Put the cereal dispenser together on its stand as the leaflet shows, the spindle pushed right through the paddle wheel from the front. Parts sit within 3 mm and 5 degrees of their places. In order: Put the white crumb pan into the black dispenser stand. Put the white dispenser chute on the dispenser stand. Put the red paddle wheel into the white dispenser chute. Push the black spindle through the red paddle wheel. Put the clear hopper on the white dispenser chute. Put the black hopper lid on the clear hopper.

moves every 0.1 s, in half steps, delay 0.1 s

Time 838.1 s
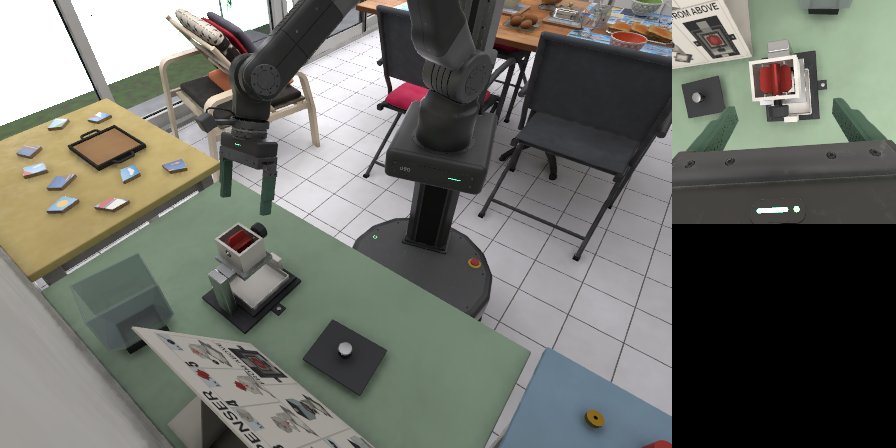C545 R450627392485590458423516561110e521510446

R407488443505506502500
R406496439508510502500
R405502437511512503500
R407506436511514503500
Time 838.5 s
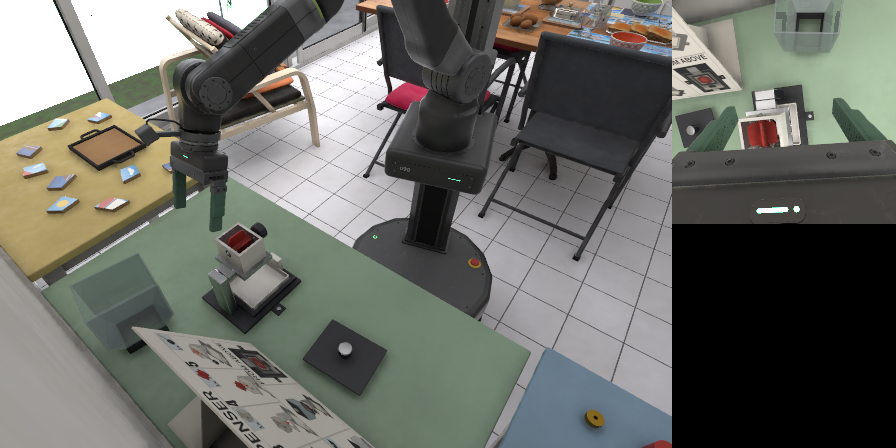C545 R430625379483592463426512566110e511519438

R407510436514514504500
R410514437514514504500
R415520438511514503500
R423522441511512503500
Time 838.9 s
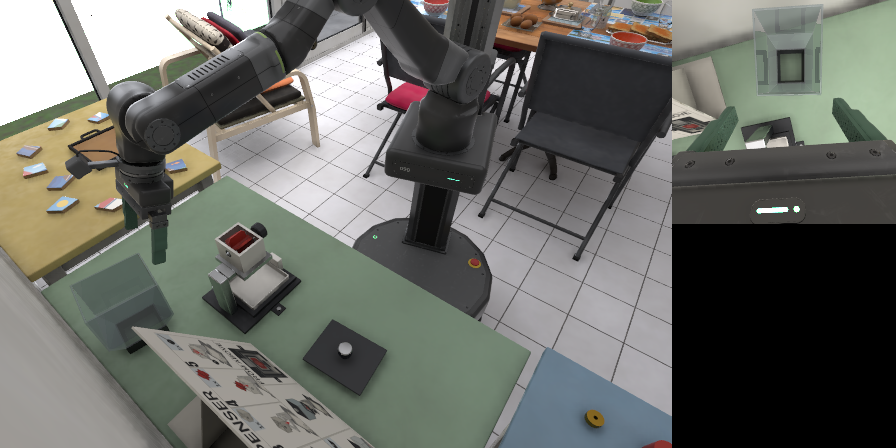C545 R410628366478594475433504574110e500538425

R437524450508508502500
R453524462
R473522478
R488518490
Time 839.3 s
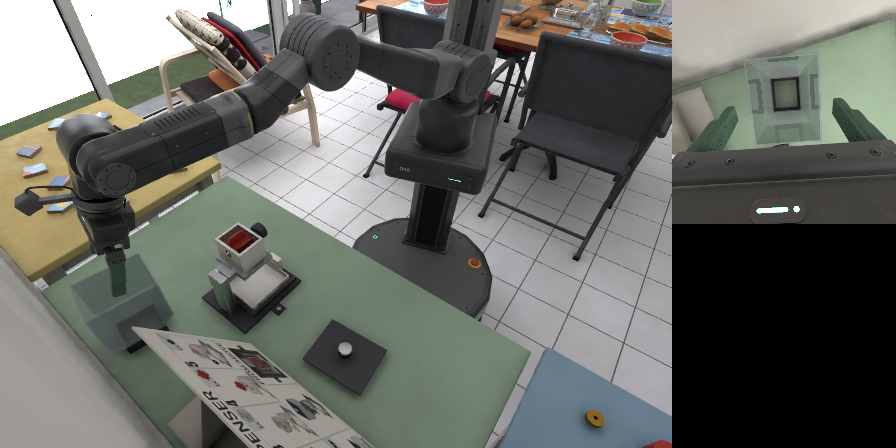C545 R397634356477595481436500577110e491563415

R498510496
hold
hold
hold
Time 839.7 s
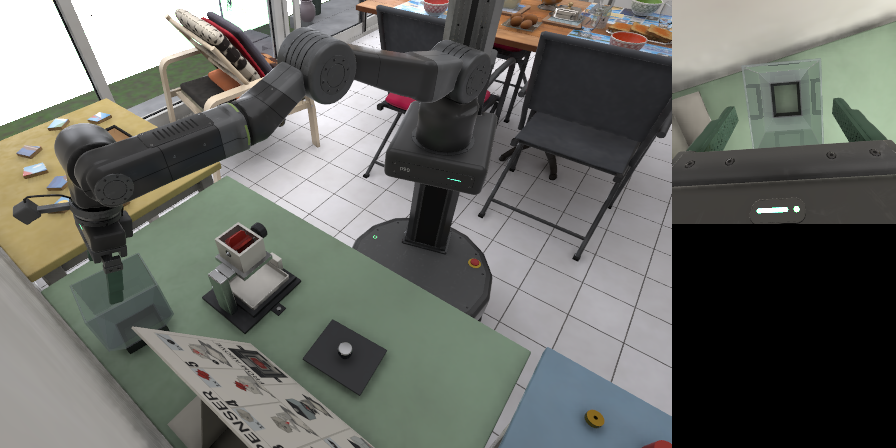C545 R396636355476595480436500577110e489568414

hold
R501508502
R501520502501502502500
R503536501
R504542500
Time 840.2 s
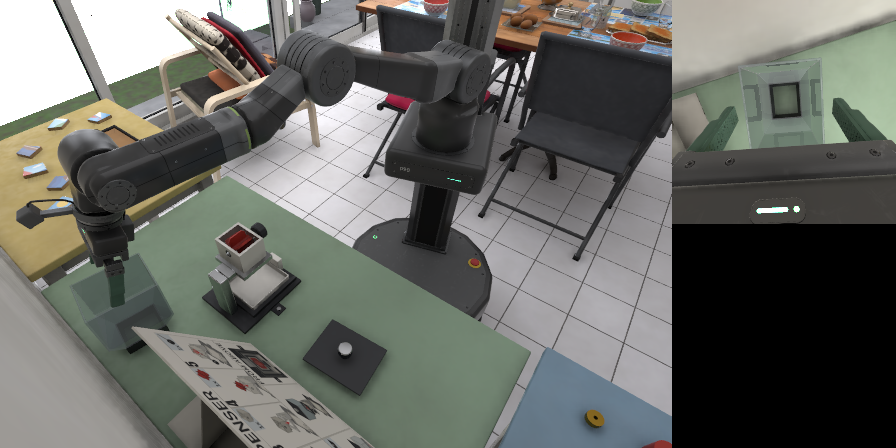C545 R396639355476595481437500578110e489569414

R504540503
R502532504
R502524504
R503518501
